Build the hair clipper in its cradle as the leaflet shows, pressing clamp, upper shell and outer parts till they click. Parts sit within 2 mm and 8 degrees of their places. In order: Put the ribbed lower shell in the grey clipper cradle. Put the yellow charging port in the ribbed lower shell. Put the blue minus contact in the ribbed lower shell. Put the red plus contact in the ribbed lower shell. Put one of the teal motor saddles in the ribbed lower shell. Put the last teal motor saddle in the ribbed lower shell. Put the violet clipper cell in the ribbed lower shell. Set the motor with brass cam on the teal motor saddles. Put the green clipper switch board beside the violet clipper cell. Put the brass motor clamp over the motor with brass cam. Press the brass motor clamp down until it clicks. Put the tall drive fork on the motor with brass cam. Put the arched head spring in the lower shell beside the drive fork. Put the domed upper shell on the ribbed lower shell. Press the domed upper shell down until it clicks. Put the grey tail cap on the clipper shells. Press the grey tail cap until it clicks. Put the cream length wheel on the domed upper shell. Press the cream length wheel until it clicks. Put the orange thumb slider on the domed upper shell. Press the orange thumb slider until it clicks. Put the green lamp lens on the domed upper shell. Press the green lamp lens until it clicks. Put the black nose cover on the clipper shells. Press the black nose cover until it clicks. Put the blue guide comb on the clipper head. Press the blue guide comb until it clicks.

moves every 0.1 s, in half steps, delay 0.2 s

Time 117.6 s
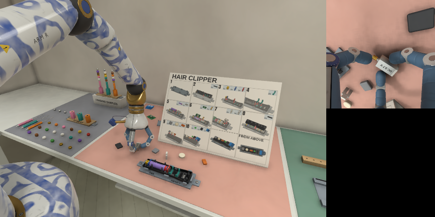C526 R470616392495597475519526595032t500476632i521512633m479512633e449496357

Rt500499499i498499499m502499499
Rt500501498i496498497m504498497
Rt500502497i493497495m507497495
Rt500504498i492496495m508496495
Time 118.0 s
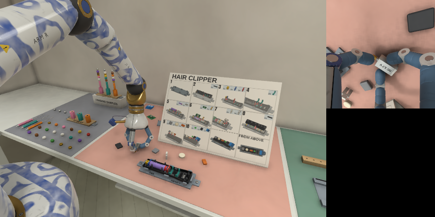C526 R470616392495597475519526595025t500479632i518509633m482510633e449496357

hold
hold
hold
hold
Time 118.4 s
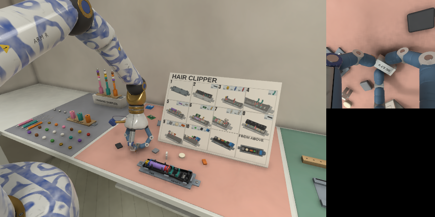C526 R470617392495597475519526595021t500483630i518506632m482507632e449496357

R500498500
R500492500
R504480495500498500500
R509462490500490500500e495470490
R526450477500474500500e500456481
R545448458500454500500e509446471
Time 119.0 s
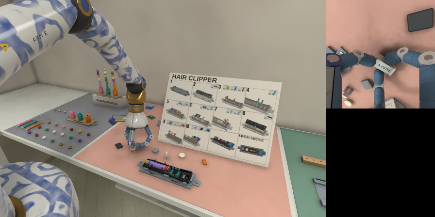C526 R470615391495597475519526595021t500483630i518506632m482507632e449495357

R561458442500440500500e517446468
R571470435498428499500
R574484431498424499500
R575494429498424499500
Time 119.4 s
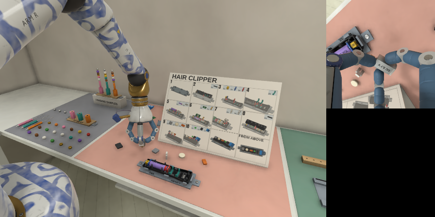C526 R479605383503597475489525596021t500483630i518506632m482507632e450484351

R574500431499426497500
R571504435501428498500
R563506440500436500500
R554510448498446499500
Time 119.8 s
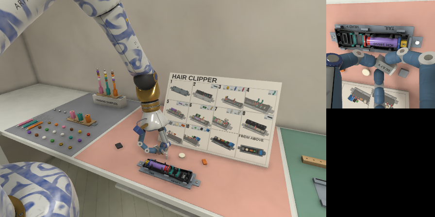C526 R496603368516597480439525575021t500483630i518506632m482507632e457476343

R539516464501462498500
R524524478501476498500
R512522489
R503512497500498500500
